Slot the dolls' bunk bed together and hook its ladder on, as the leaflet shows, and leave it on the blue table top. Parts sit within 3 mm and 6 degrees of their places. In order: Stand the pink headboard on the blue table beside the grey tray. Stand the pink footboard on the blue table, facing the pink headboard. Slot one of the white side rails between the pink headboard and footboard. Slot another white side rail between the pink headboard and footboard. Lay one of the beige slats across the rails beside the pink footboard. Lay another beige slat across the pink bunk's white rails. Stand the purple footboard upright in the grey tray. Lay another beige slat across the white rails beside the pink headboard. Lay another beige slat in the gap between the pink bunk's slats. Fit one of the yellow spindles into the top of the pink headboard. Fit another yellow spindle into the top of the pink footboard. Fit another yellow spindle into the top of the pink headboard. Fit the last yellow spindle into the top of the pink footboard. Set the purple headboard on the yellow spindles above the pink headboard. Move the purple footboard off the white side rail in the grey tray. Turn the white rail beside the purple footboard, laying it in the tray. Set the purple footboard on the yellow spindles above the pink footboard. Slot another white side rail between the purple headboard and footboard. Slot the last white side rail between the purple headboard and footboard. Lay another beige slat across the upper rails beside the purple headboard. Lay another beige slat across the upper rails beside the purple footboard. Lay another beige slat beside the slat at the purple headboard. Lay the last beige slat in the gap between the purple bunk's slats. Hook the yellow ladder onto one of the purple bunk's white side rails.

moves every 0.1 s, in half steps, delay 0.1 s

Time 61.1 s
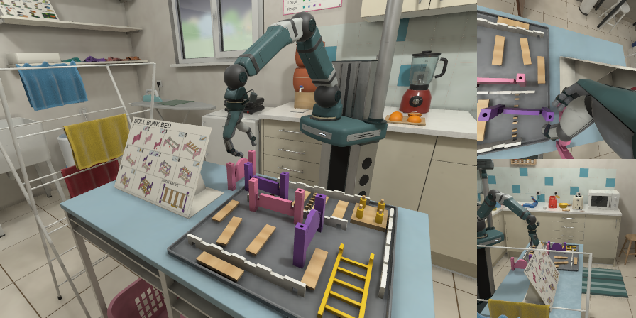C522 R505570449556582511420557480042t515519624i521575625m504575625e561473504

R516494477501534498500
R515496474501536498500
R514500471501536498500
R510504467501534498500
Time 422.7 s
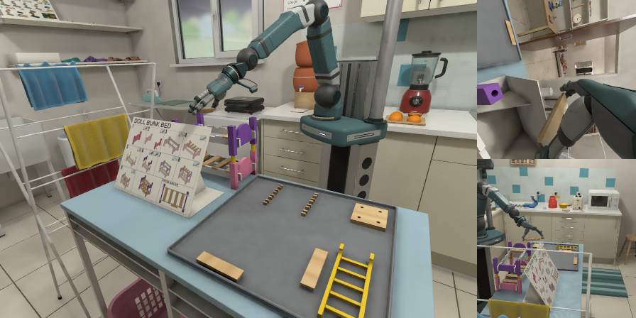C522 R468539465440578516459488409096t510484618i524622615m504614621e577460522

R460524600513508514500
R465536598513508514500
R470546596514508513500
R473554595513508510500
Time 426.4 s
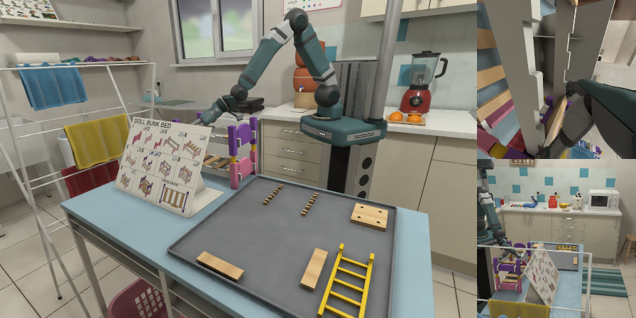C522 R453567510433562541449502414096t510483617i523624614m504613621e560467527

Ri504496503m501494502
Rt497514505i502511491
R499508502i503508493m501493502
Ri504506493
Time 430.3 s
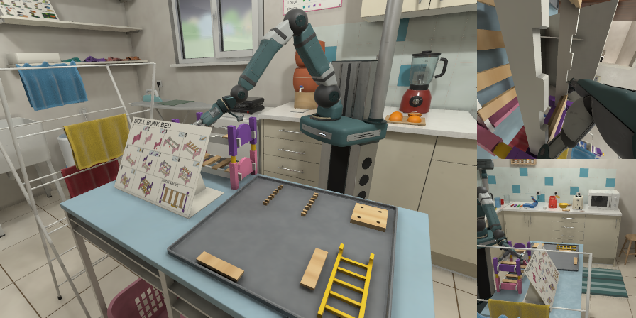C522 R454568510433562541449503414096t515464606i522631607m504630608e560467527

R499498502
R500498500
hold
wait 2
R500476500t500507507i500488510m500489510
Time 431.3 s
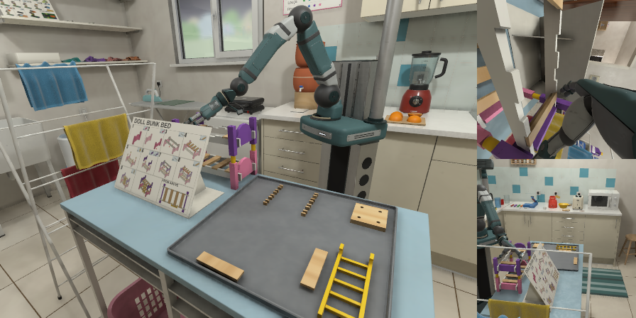C522 R454559509434562541450503414096t515474615i521619616m504620617e565464529

R518444432490494493500t500497498
R521446420489494491500t500499499
R522448414487492490500t500503502
R525452411487492490500t500506503i500495502m500497501
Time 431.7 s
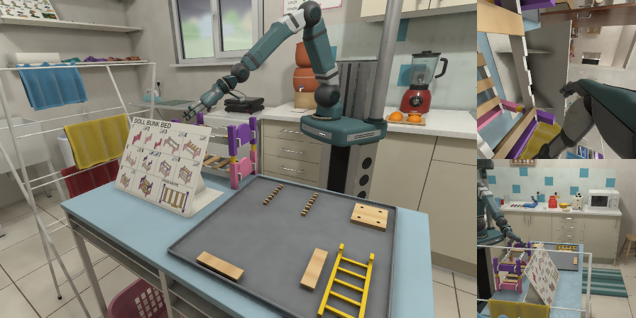C522 R458547496435568534453500412096t515473614i521618617m504618618e573461528

R528456408488492488500t501518507i499486505m500493502
R532466405488494488500t500502500i500499500m500499500
R537478403486494487500t500496498i500505498m500503499
R542492402487494486500
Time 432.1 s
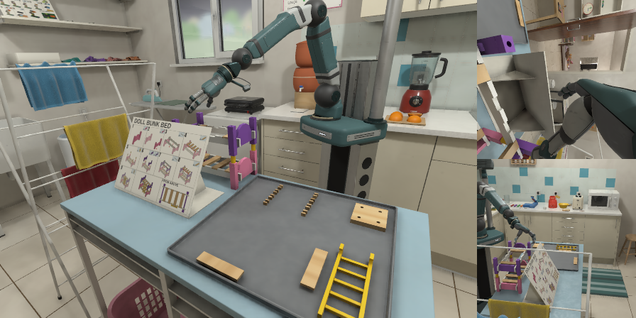C522 R465538474440577523458494410096t516483619i521611619m504614619e577460524

R544502401487494486500
R545510404488494486500
R549518406488494486500
R550526408489496485500
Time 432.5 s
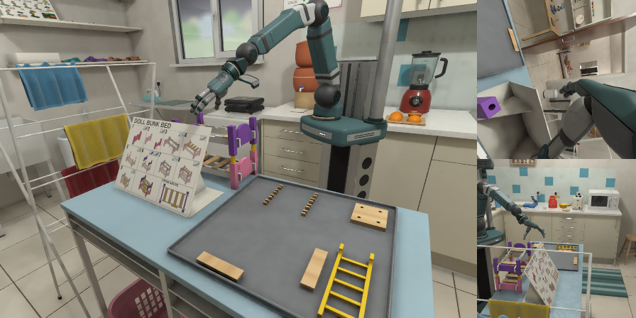C522 R474539453448584513461490408096t515476616i521617617m504618618e576461519

R551532411489496485500
R552536413491496485500
R551538415491496485500
R553542416491498485500
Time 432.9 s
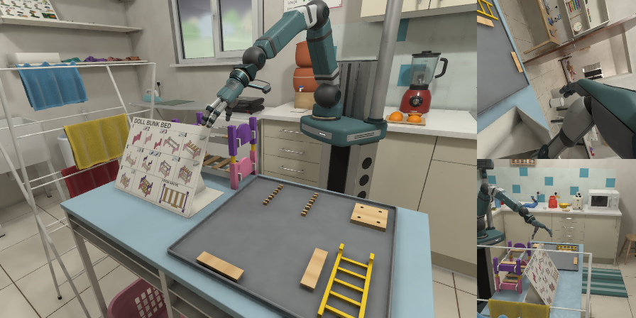C522 R483545436457590507462489408096t515476616i521617617m504618618e575463514

R552544418493498486500
R553548421493498486500
R553550422493498486500
R553552422496498485500
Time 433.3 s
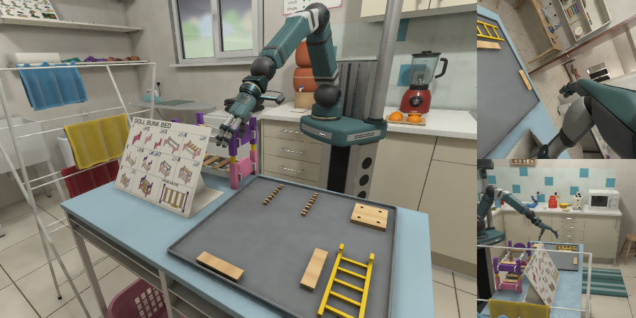C522 R495555419467594501462488408096t515476616i521617617m504618618e572467504

R552552424496500485500
R553556427496500485500
R553556427495500487500
R552558429495500487500
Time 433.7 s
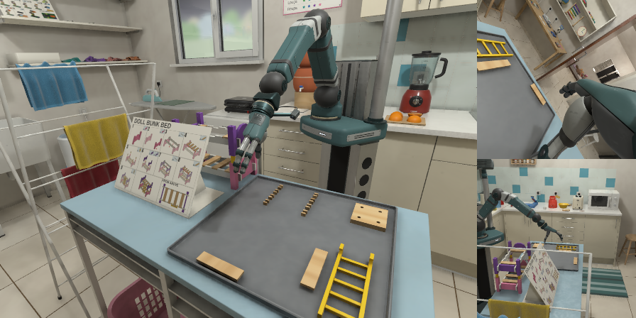C522 R506567402478598498461490408096t515476616i521617617m504618618e570474493

R551558431497502488500
R552558429497502486500
R552558429497502486500
R551558431497502488500
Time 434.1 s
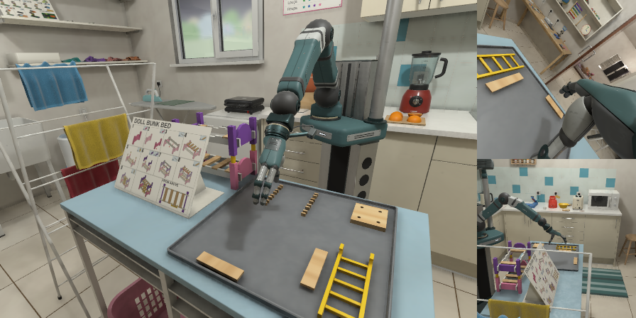C522 R517580387489599496459492409096t515476616i521617617m504618618e569484482

R551558431497502488500
R551558431499502487500
R549558430499504487500
R545556435498504488500
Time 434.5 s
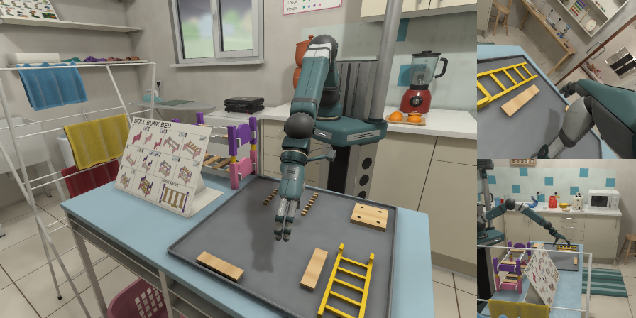C522 R530595369500600496457496410096t515476616i521617617m504618618e571501467

R542550442498504490500
R534536456499502493500
R523524471500502496500
R513512486
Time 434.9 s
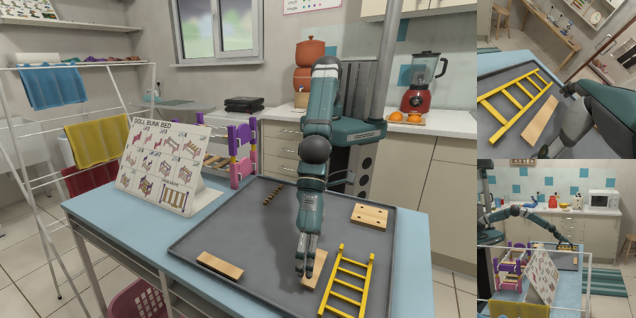C522 R538604358507600496454499411096t515476616i521617617m504618618e572514461

hold
hold
hold
R499514497
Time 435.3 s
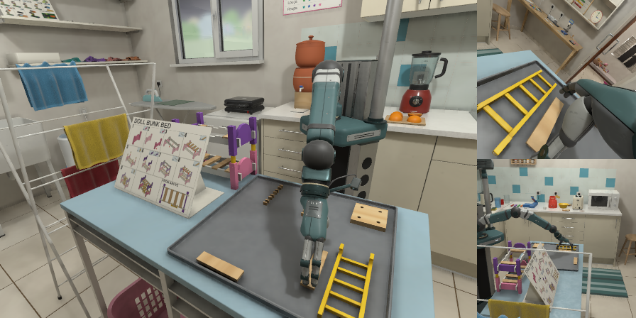C522 R539605357508600495454499411096t515476616i521617617m504618618e573514461

R497530497
R497530497
R498520499498502499500
R500508500
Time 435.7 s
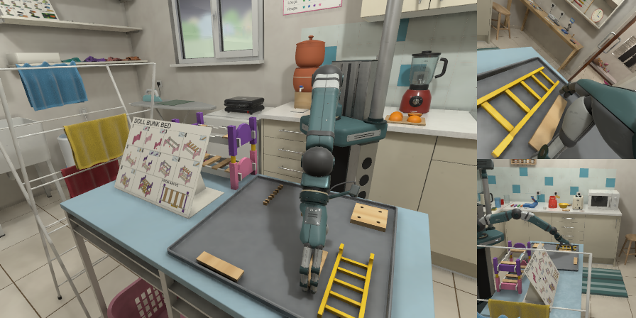C522 R539611356508600495454499411096t515476616i521617617m504618618e572519460

R499502502500500500500
hold
R500500500
Rt500502502i500496503m500495503
Rt500504503
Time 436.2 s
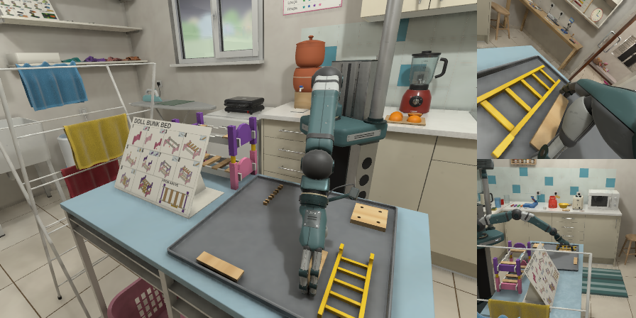C522 R539611356508600495454499411096t515476616i521617617m504618618e572519460

Rt500504503i500495503m500495503
Rt500504502i500498501
Rt500501500i500497501m500501500
Rt500505501i500495502m500499500
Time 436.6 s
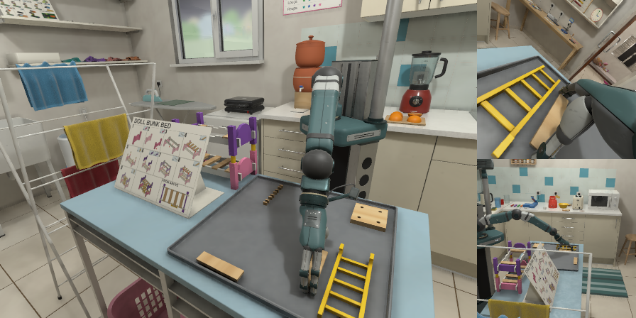C522 R539611356508600495454499411096t515479619i521614620m504613622e572519460

Rt500508502i500493503m500498500
hold
Rt500507502i499492503m500496501
Ri499491503
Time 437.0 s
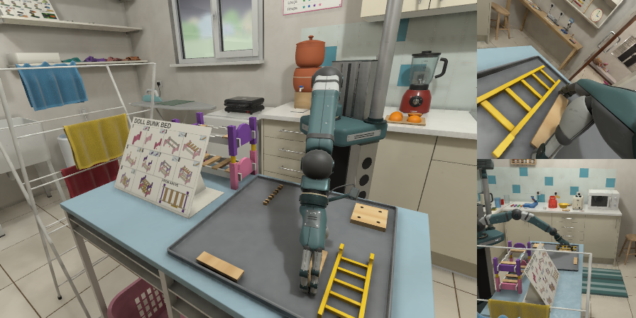C522 R539611356508600495454499411096t515481619i522614620m504613621e572519460

Rt500506502
Ri501503498
Rt500505502i502502499
Ri502502499
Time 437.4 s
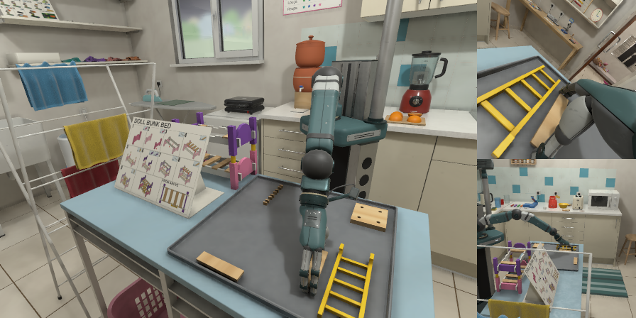C522 R539611356508600495454499411096t516482619i522616618m504613621e572519460

Rt499503501i503502498
Rt499504501
Ri500503498
Ri499506497
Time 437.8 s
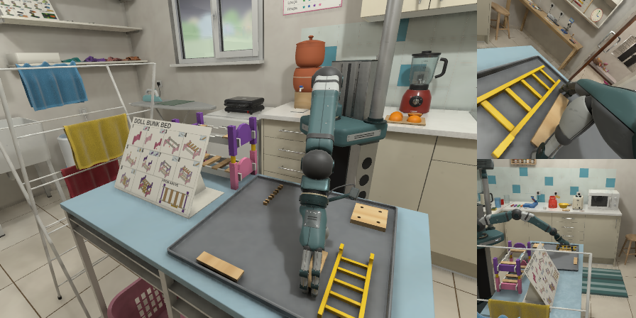C522 R539611356508600495454499411096t516482619i525618617m504613621e572519460

hold
hold
hold
R500476500
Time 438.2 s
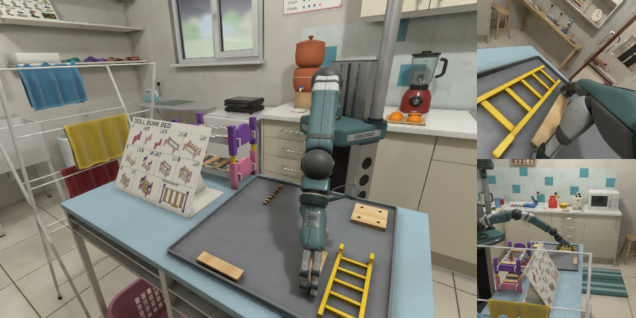C522 R539611356508600495454499411096t515482619i523623614m504613621e572519460

R499448502
R498428510499500502500
R492424523501498503500
R482426542502496505500
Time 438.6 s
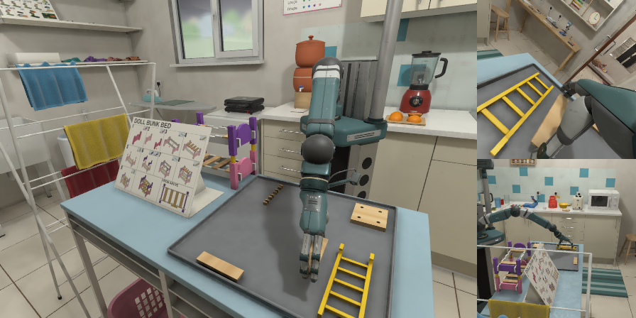C522 R538600358507600494454498411096t515482619i523623614m504613621e573512462

R473432564501496509500
R469440578500496511500
R467448584502496512500
R465452583504496510500
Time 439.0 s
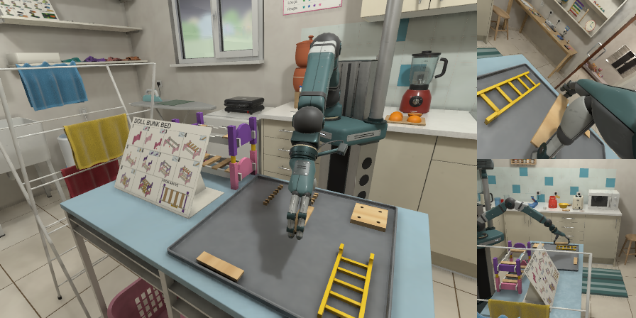C522 R532586372500600494457495410096t515482619i523623614m504613621e573494471

R462452584504496510500
R462450584503496512500
R464450585503496512500
R463452586503498512500
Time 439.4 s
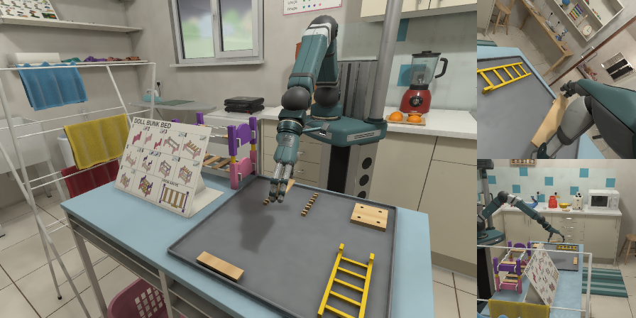C522 R523573392489599496460492409096t515482619i523623614m504613621e574477488

R461454586506498511500
R461454586506500511500
R461454586505500513500
R461456588505500513500
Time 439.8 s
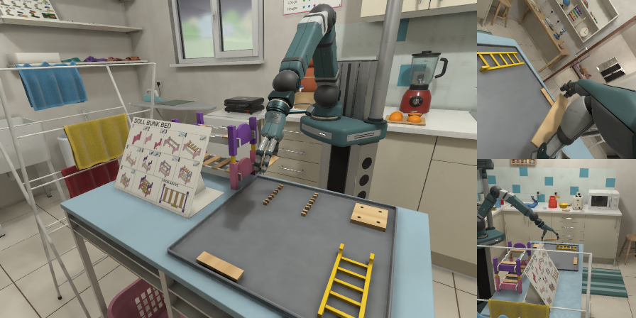C522 R516565409481598498461491408096t515482619i523623614m504613621e576469498

R461456588506500511500
R461458588508502512500
R460460589508502512500
R457462590507502514500
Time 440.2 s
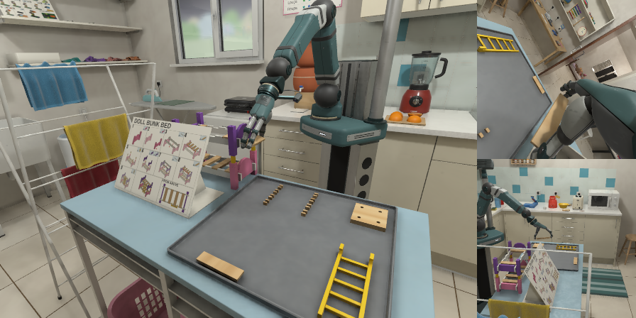C522 R509555427472596502462491408096t515482619i523623614m504613621e580462511

R457464590507504514500
R459466591508504512500
R459468591511504511500
R457472595510506513500
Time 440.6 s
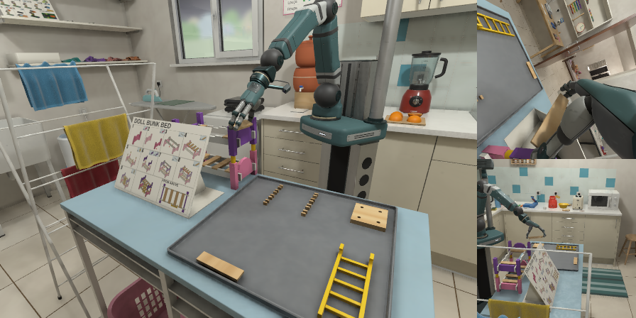C522 R500547447463593508460492409096t515482619i523623614m504613621e585458521

R456478594510506513500
R455484596511506511500
R456492599512508512500
R456502599512508512500
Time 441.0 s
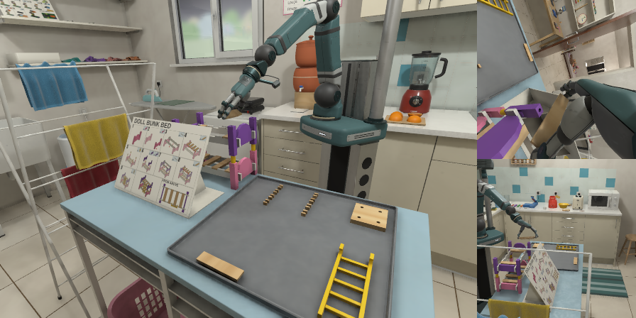C522 R491543467455588516456495410096t515482619i523623614m504613621e589456529

R457512597512508512500
R458524589511508511500
R463538578511506509500
R475554553508504506500
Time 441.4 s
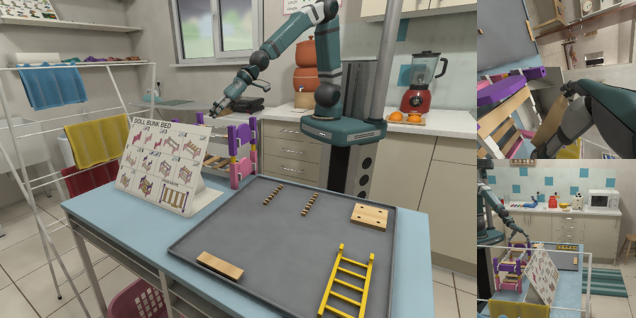C522 R483546486450582526452498412096t515482619i523623614m504613621e590456531

R488564528
R493556510
R498542504
R499520502
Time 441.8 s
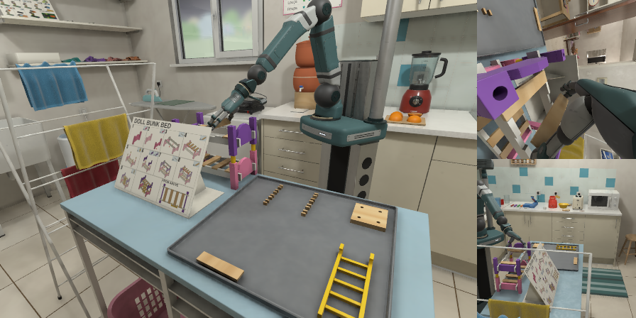C522 R480559491449581529451500413096t515482619i523623614m504613621e583458529

hold
R500500500
hold
R500502500
R502508501499500502500
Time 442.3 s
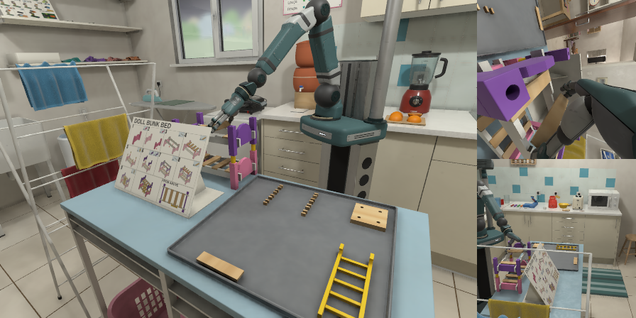C522 R480560491449581529451500413096t515482619i523623614m504613621e581458528

R501514503
R501516503
R501514503
R501510503
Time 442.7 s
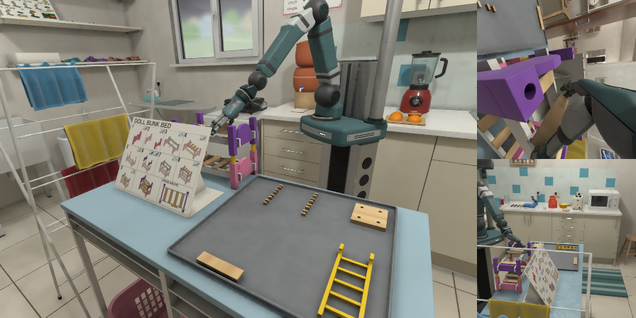C522 R481563492448580529451499413096t515482619i523623614m504613621e579459528

R501504503501500498500
R501502503502500496500
hold
R500502500501500498500
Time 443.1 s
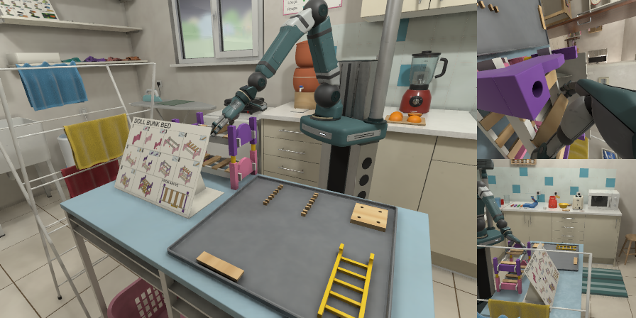C522 R481564492449581530450501413096t515482619i523623614m504613621e579459528

R500502500502500496500
hold
R500500500501500498500
R500502500501500498500
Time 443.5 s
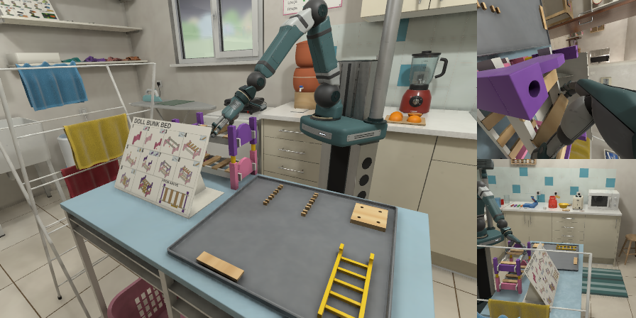C522 R481564492451582530451502413096t515482619i523623614m504614621e578459527

R501502498501500498500
R501502498501500498500
R499504497501500498500
R499508497
